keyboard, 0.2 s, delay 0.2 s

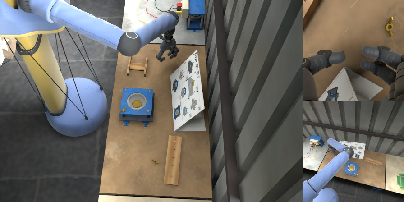R 94 1726 1437, 0 100 0, 84 0 54, 28, tips 0 -26 158, 15 25 160, -15 25 160. Base. Camera 1811, -1 84 54, 100 1 0

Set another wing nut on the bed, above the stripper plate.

> d17 f16 w32 q5 x1
